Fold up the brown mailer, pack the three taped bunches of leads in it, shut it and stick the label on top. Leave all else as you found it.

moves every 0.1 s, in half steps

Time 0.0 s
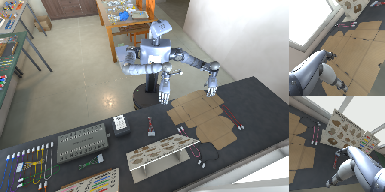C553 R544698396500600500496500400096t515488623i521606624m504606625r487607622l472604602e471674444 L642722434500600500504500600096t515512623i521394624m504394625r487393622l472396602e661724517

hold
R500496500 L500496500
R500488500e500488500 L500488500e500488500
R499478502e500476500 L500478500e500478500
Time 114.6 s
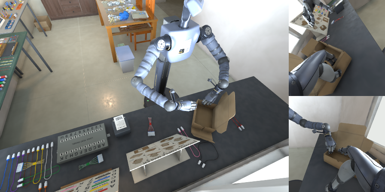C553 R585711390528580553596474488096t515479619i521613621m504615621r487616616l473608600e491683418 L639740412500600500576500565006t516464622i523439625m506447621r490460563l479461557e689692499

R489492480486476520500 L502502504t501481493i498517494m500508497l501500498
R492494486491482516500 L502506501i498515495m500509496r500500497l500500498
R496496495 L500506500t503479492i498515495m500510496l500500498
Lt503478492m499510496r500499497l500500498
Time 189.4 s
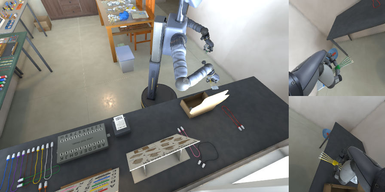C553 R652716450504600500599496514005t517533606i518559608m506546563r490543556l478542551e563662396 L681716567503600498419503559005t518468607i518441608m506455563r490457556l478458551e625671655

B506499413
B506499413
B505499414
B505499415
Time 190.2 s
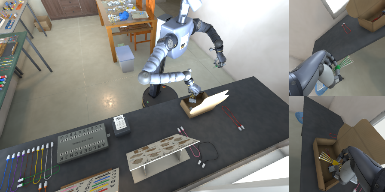C553 R604716415503600499593496464005t517533606i518559608m506546563r490543556l478542551e500662410 L686716503501600497457503590005t518468607i518441608m506455563r490457556l478458551e680671607

B505499428
B504499432
B504499437
B503499443
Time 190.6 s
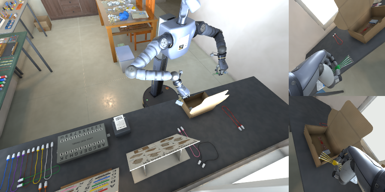C553 R581716409503600498584496446005t517533606i518559608m506546563r490543556l478542551e478662425 L679716478501600497476503597005t518468607i518441608m506455563r490457556l478458551e694671581

B503499448
R502500501 B503499454
B503500459
L502500501 B502500466
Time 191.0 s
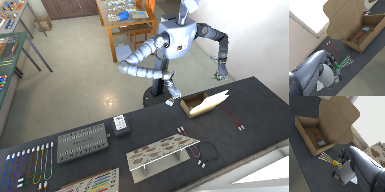C553 R564716407503600498576496435005t517533606i518559608m506546563r490543556l478542551e465662437 L671716462500600497490503599005t518468607i518441608m506455563r490457556l478458551e700671562

B501500472
R502498501 B501500479
Lt499497498 B501500485
L501500503 B500500492
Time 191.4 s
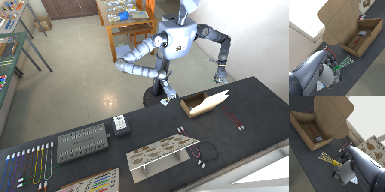C553 R557716407503600497571496430005t517533606i518559608m506546563r490543556l478542551e459662444 L667716455500600497497503600005t518468607i518441608m506455563r490457556l478458551e702671553

hold
R502500501
hold
R500500500
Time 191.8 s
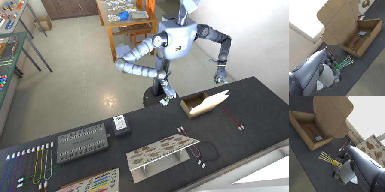C553 R556716407502600497571496429005t517533606i518559608m506546563r490543556l478542551e459662444 L666716455500600497497503600005t518468607i518441608m506455563r490457556l478458551e703671553

hold
hold
L495500497
L470508473498494499500
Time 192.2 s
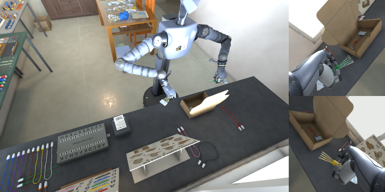C553 R556716407502600497571496429005t517533606i518559608m506546563r490543556l478542551e459662444 L666716454500600497497503600005t518468607i518441608m506455563r490457556l478458551e702671552

L440514448498486499500
L425516435497482501500
L422514431496482500500
L423516434497484498500
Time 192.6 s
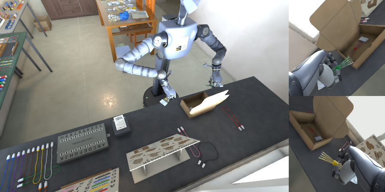C553 R556716407502600497571496429005t517533606i518559608m506546563r490543556l478542551e459662444 L652719442500600495486505599005t518468607i518442608m506455563r490457556l478458551e693691534

L424516437497484498500
L424516437497484498500
L425516435496482500500
L425516435496482500500e426530417
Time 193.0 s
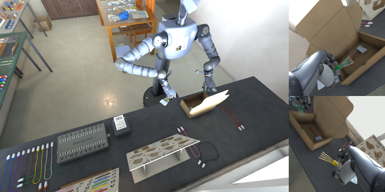C553 R556716407502600497571496429005t517533606i518559608m506546563r490543556l478542551e459662444 L636722428502600493474508596005t518468607i518442608m506455563r490457556l478458551e677704514

L425516435498484499500e425520419
L425516435498484499500e421514426
L429516440496484500500e424510437
L454510464
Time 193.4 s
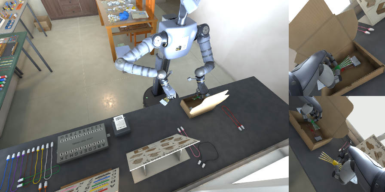C553 R556716407502600497571496429005t517533606i518559608m506546563r490543556l478542551e459662444 L620726414503600491463509592005t518468607i518442608m506455563r490457556l478458551e661707498

L484502488
hold
hold
hold
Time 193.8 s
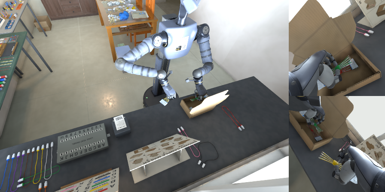C553 R556716407502600497571496430005t517533606i518559608m506546563r490543556l478542551e459662444 L618726413503599490462510592005t518468607i518442608m506455563r490457556l478458551e659707497

hold
L503536495
L507572492
L507586495
